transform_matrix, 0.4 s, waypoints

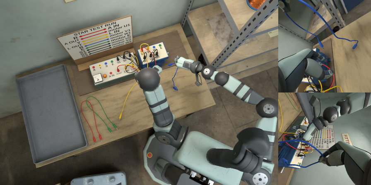R 451 317 1154, 47 45 -76, -35 89 30, 0, tips 12 35 105, 14 42 105, 5 37 53, -9 36 47. L 372 392 1003, -6 0 -100, -98 21 6, 17, tips 13 -19 104, 13 -60 105, 5 -37 62, -8 -34 56. Base. Camera -44 301 2268, 21 11 -97, 44 -90 0
right matrix: -0.807 -0.354 0.473 0.451 -0.127 0.886 0.446 0.317 -0.577 0.300 -0.760 1.154; gripper: 0.000; thumb: 0.012 0.035 0.105; index: 0.014 0.042 0.105; middle: 0.005 0.037 0.053; ring: -0.009 0.036 0.047
left matrix: -0.205 -0.977 -0.065 0.372 -0.979 0.205 0.001 0.392 0.013 0.064 -0.998 1.003; gripper: 0.017; thumb: 0.013 -0.019 0.104; index: 0.013 -0.060 0.105; middle: 0.005 -0.037 0.062; ring: -0.008 -0.034 0.056
base: 0.000 0.000 0.000

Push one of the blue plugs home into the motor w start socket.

right matrix: -0.807 -0.354 0.473 0.450 -0.127 0.886 0.446 0.318 -0.577 0.300 -0.760 1.155; thumb: 0.015 0.051 0.099; index: 0.017 0.028 0.099; ring: -0.008 0.035 0.047
left matrix: -0.456 -0.890 0.020 0.380 -0.885 0.456 0.097 0.386 -0.096 0.026 -0.995 1.006; index: 0.013 -0.061 0.105; ring: -0.008 -0.034 0.055
